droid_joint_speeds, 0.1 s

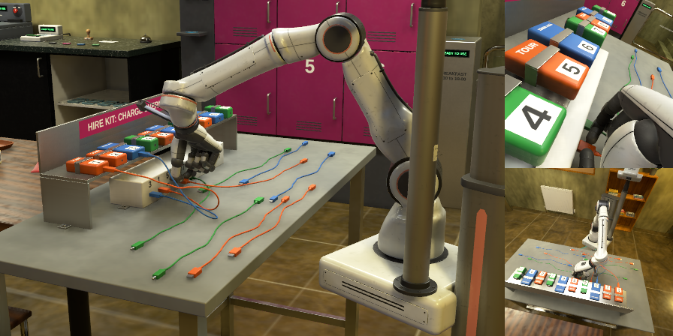R joints -32 24 94 -61 77 102, 646 210 847, 17 12 -98, 34 -94 -6, 2, tips 26 50 155, 26 83 157, 9 64 89, -14 61 80, -31 60 72. Torso joints 360. Base. Camera -793 1290 1401, 71 -65 -28, -68 -73 0

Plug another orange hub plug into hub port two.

[-0.08, 0.06, -0.04, -0.23, 0.16, 0.08, 1.00, 0.000, 0.000, 0.000, 0.000, 0.000, 0.000, 0.000, 0.000, 0.000, 0.000, 0.000, 0.000, 0.000, 0.000, 0.000, 0.000, 0.000, 0.000, 0.00]
